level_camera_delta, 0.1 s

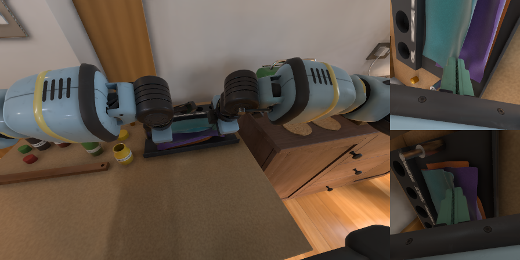R 74 310 356, -11 86 49, 18 50 -85, 2. L -101 309 322, -11 86 49, 17 50 -85, 2. Base. Head -11 43. Camera 368, 0 68 73, 100 0 0

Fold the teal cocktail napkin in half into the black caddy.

R502506491500500500498 L502506491500500500499
